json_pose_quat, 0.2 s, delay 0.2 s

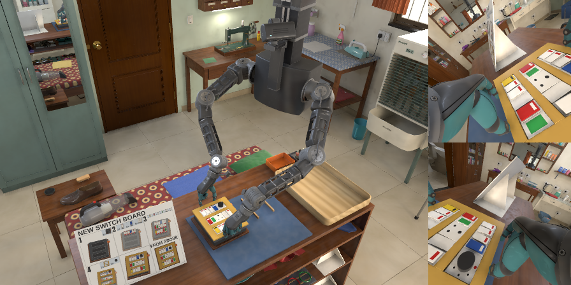R 629 -3 80, 6 22 -97, 95 -31 -1, 40, tips 15 10 125, 15 86 126, 6 44 75, -10 41 66. L 697 215 79, -2 -1 -100, -95 31 2, 38, tips 15 -10 125, 15 -84 126, 6 -43 74, -10 -40 66. Base. Camera 1585 868 1380, -62 -53 -58, -66 75 0
{"right": {"position": [0.629, -0.003, 0.080], "rotation": [0.071, -0.803, -0.585, -0.091], "gripper": 0.040, "thumb": [0.015, 0.010, 0.125], "index": [0.015, 0.086, 0.126], "middle": [0.006, 0.044, 0.075], "ring": [-0.010, 0.041, 0.066]}, "left": {"position": [0.697, 0.215, 0.079], "rotation": [0.014, 0.587, -0.810, -0.001], "gripper": 0.038, "thumb": [0.015, -0.010, 0.125], "index": [0.015, -0.084, 0.126], "middle": [0.006, -0.043, 0.074], "ring": [-0.010, -0.040, 0.066]}, "base": [0.000, 0.000, 0.000]}

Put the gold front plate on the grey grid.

{"right": {"position": [0.627, -0.004, 0.076], "rotation": [0.077, -0.803, -0.583, -0.098], "gripper": 0.069, "thumb": [0.028, -0.011, 0.122], "index": [0.017, 0.103, 0.124]}, "left": {"position": [0.698, 0.215, 0.074], "rotation": [0.009, 0.586, -0.810, 0.001], "gripper": 0.062, "thumb": [0.017, 0.003, 0.124], "index": [0.016, -0.098, 0.126], "ring": [-0.010, -0.040, 0.065]}}
